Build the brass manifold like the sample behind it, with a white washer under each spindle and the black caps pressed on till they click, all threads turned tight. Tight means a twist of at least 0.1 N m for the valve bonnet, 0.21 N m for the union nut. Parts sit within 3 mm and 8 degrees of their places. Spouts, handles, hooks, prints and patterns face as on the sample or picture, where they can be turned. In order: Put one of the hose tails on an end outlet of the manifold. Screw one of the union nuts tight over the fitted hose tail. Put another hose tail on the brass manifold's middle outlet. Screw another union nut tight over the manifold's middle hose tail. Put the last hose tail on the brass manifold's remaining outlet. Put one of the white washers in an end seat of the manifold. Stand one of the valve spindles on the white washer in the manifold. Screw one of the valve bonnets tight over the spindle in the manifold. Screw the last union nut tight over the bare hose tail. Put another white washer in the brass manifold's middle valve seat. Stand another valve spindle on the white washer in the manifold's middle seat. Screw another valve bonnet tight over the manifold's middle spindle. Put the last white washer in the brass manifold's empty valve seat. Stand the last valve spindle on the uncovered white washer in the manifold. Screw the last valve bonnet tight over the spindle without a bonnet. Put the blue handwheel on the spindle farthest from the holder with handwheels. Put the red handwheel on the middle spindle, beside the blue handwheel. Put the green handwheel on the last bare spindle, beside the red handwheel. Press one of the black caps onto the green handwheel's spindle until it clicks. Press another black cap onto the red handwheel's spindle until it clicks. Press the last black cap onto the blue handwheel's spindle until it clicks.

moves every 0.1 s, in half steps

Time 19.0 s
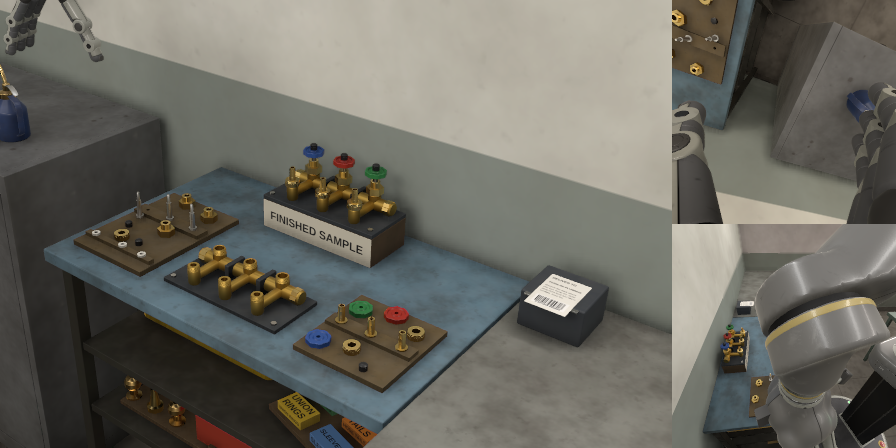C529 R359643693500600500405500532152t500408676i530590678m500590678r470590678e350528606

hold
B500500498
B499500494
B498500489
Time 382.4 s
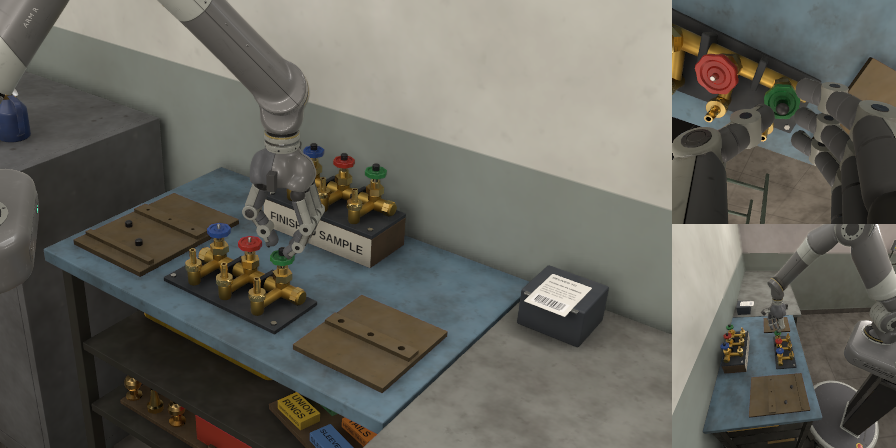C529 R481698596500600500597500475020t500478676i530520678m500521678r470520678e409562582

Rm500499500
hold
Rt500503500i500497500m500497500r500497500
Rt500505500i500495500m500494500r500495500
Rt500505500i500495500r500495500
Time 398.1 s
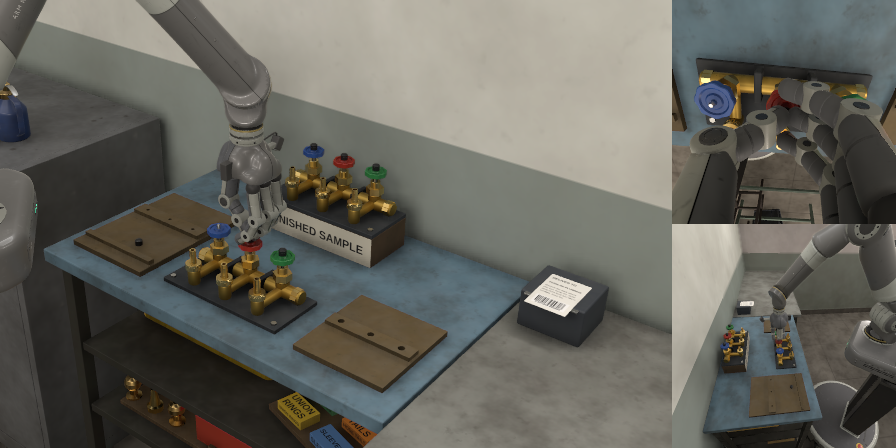C529 R465700608500600501582501443000t500494674i530504676m500513678r470504676e399560588

R504526495m500494499
R504514495
R503502497
R501494496e492498505
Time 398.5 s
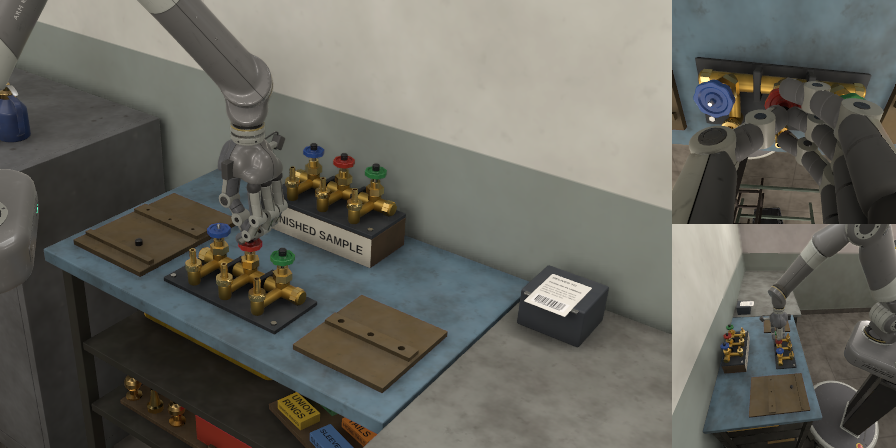C529 R465699608500600501582501443000t500492675i530504677m500512679r470504677e399560588

R501488498t500505499
R500490500m500495498
R500496500t500505498m500494498
Rt500504498
hold
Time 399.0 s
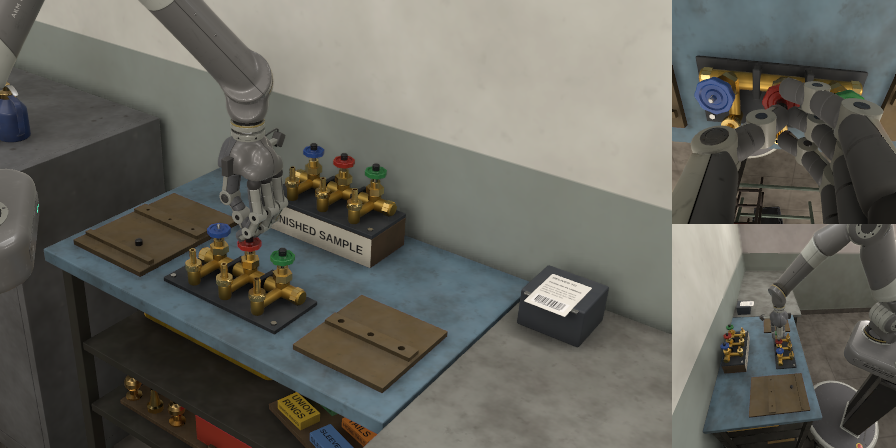C529 R465698607500600500582500443000t500493675i530504677m500512679r470504677e398559588

Rt500505498
R494496504500496500500t500504498m500495498
R475486514500488500500t500496499i500508501m500501499r500508501
R452480525500480500500t500483500i500519501m500511499r500519501
R427484537500476500500t500477501i500519501m500516500r500519501
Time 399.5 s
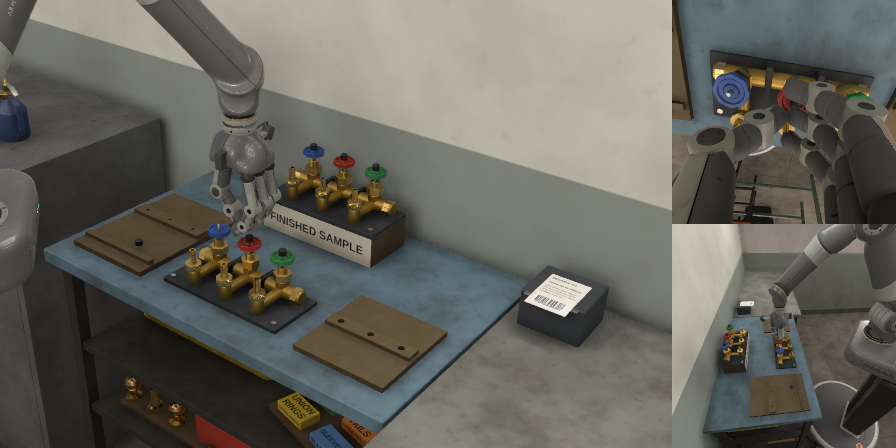C529 R460695610500600500587500451002t500488675i530511677m500514678r470511677e393557586

R412496546500476500500i500518501m500515500r500518501
R407506549500476500500
R407510549500476500500
R409514549500476500500i500502500r500502500
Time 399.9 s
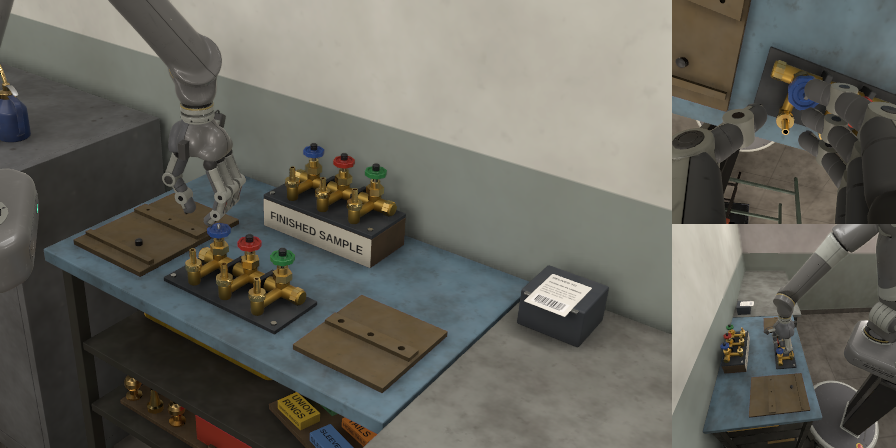C529 R439695621500600501595500468035t500470676i530529678m500528678r470529678e383553585

R409522549499476502500
R410528547499478502500
R413534544500478500500
R418540542500478500500
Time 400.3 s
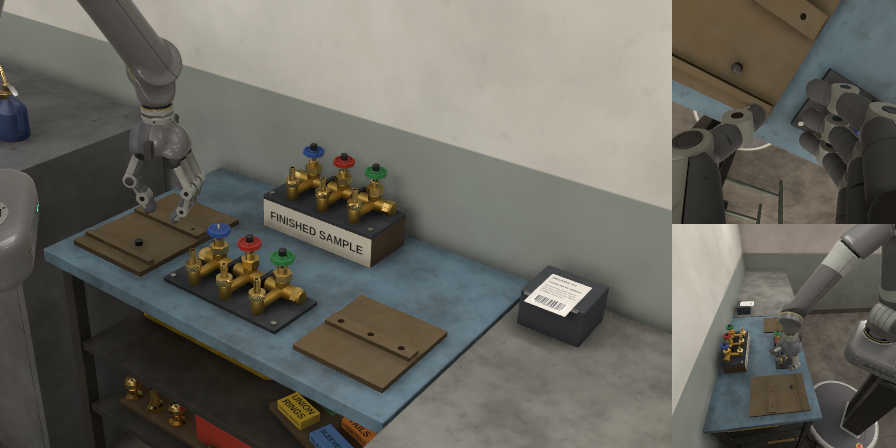C529 R419702632501600500599499486036t500469676i530529678m500529678r470529678e377554590

R426548539500478500500
R444552530502482501500
R463550520501486503500
R481542510502490501500
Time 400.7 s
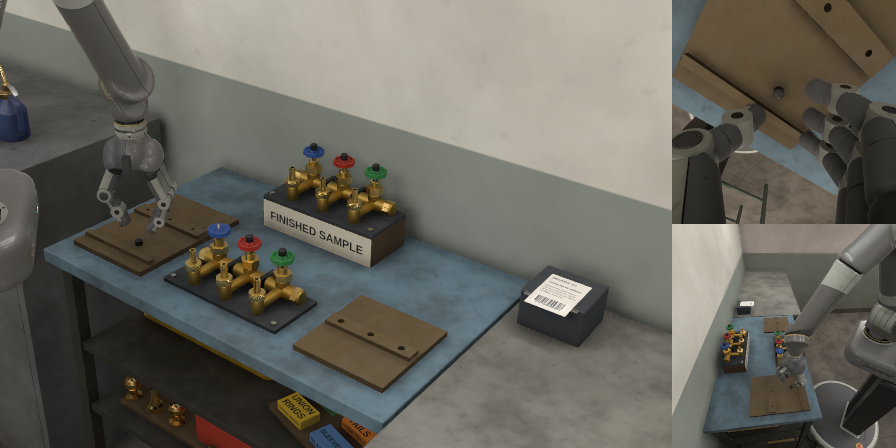C529 R406713639500600499600500500036t500469676i530529678m500529678r470529678e375559599

R492532504502494501500
R496516499
hold
hold
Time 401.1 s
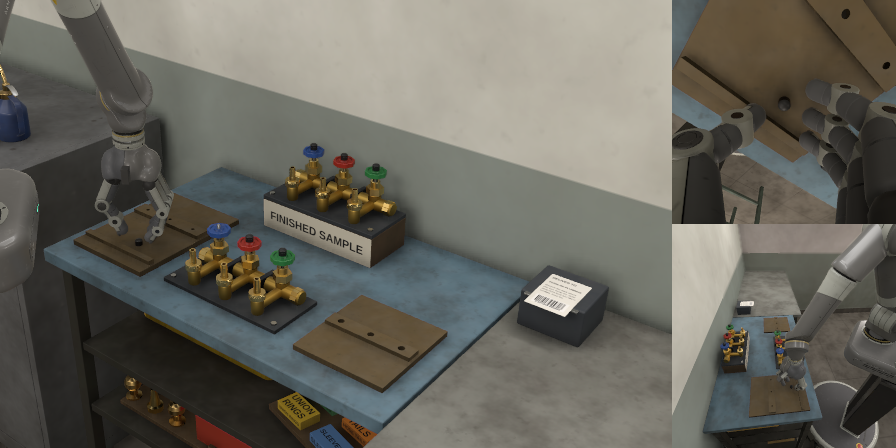C529 R405717639500600500600500503036t500469676i530529678m500529678r470529678e377561601

hold
R502516501t500503500i500498500m500498500r500498500
R502530501t500511500i500489500m500490500r500489500
R500528500t500513500i500487500m500488500r500487500
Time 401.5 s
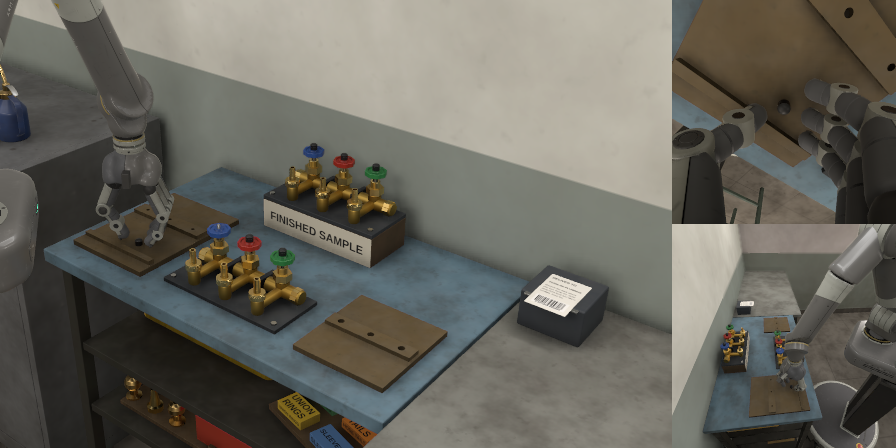C529 R405720639500600500600500503031t500472676i530526678m500526678r470526678e378563604

R498518499t500513500i500487500m500488500r500487500
R500508500t500503499i500498499m500498499r500498499
Rt500506498i500497499m500497499r500497499
Rt500508497i500496499m500496499r500496499
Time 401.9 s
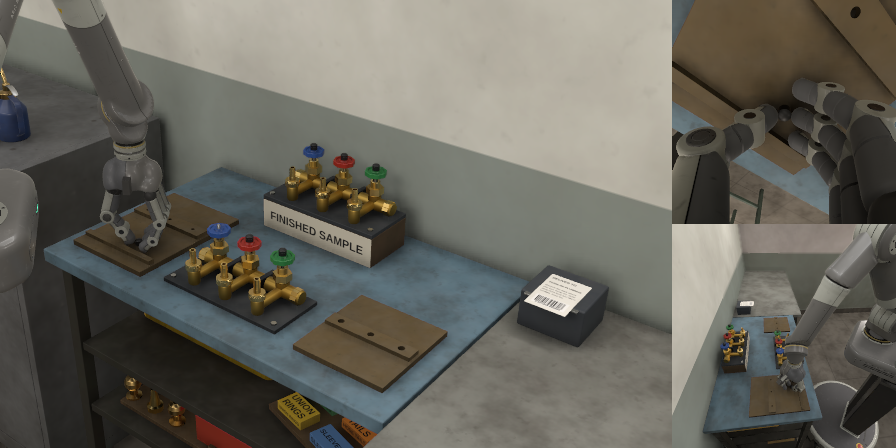C529 R405723639500600500600500503013t500482676i530517678m500518678r470517678e379565605

R501502498t500509497i500495499m500495499r500495499
Rt500506498m500495499
Rm500494498
Rt500505498m500493498
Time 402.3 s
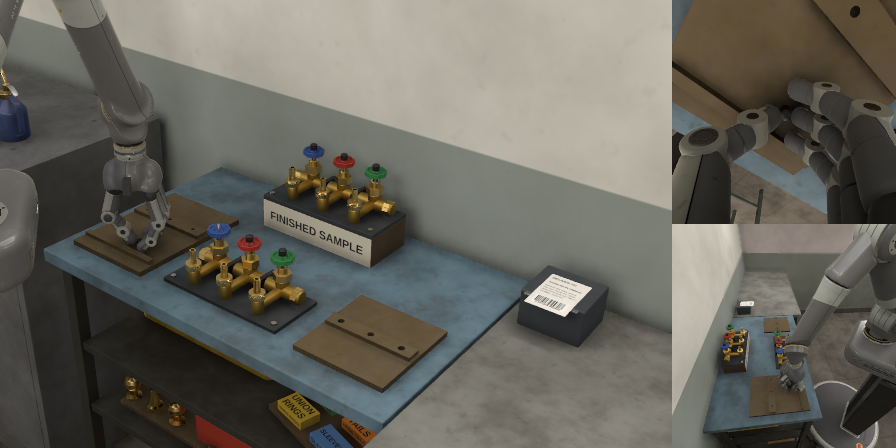C529 R405723639500600500600500503009t500485675i530512677m500518678r470512677e379565605

hold
Rm500495499
R498502499500500496500t500504499
R498500499500500494500t500503499
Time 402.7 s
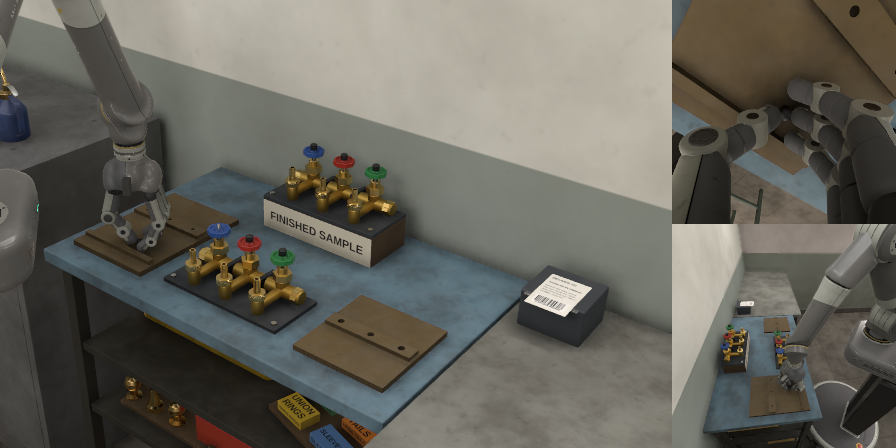C529 R405723639501600500600499503009t500485675i530512677m500518678r470512677e378565606

R498486499500500496500i500501500r500501500
R505466498t500502499
R522440491m500494498
R539422482501500503500
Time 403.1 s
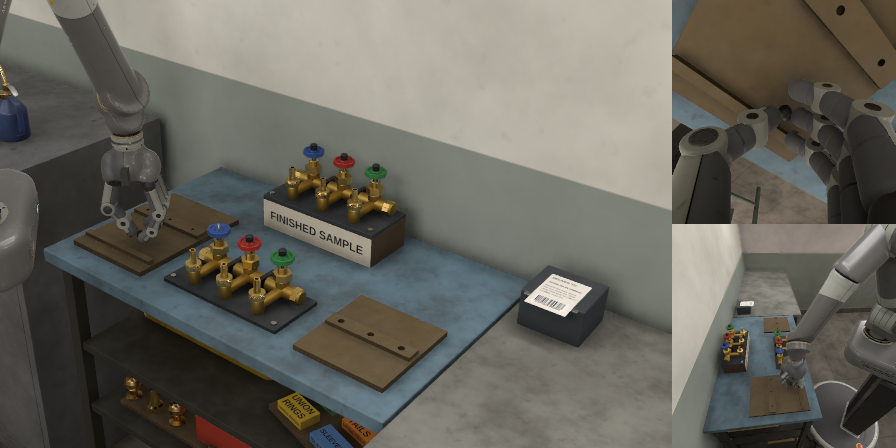C529 R406718639503600500600497503010t500485675i530513677m500518679r470513677e375560600

R559424473500500504500
R576438467499500504500
R586450464499500504500
R589460463499500504500
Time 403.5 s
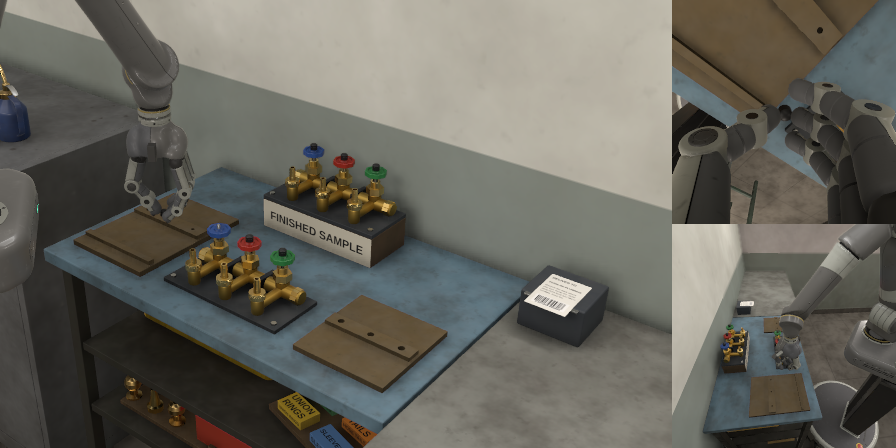C529 R423701632500600501600500503010t500484675i530513677m500517678r470513677e380553588

R590470459499500504500
R587480460499500504500
R576490467499500504500
R564498472499500504500e530512505
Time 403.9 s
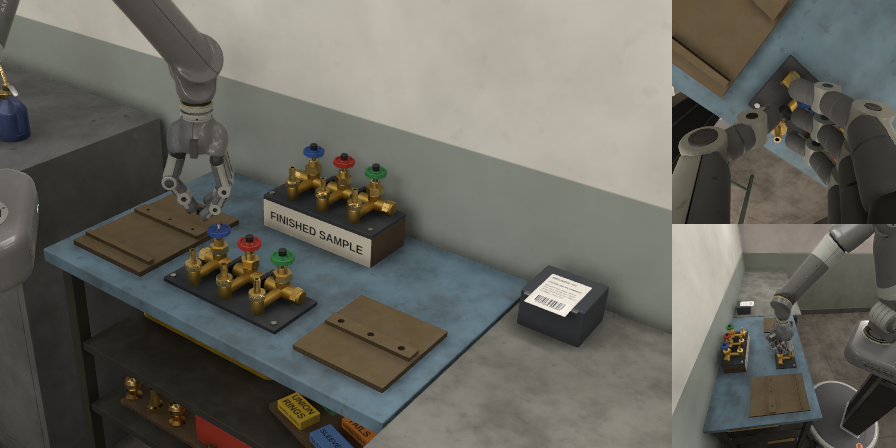C529 R442696623497600500600503503010t500484675i530513677m500517678r470513677e389554585

R546506479
R530510488500500500500
R515508495
R503504499500500500500
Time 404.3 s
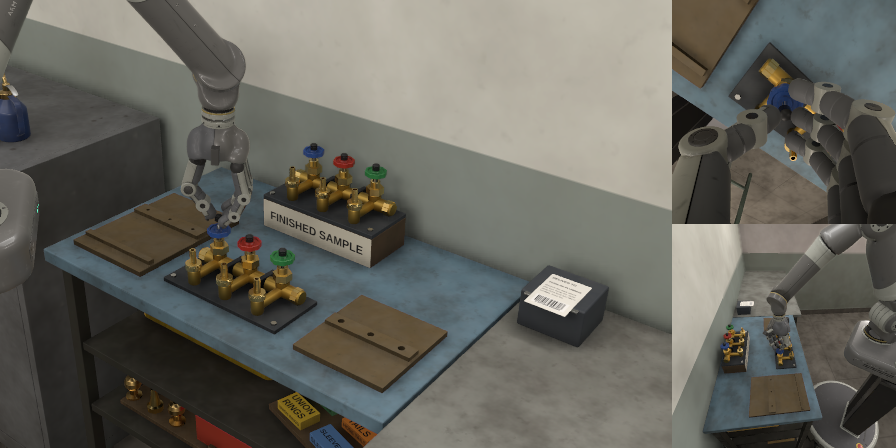C529 R449697620496600500600504503010t500484675i530513677m500517678r470513677e393556586

R498500499
hold
R500500500501500498500t500502500
R496508500500500483500
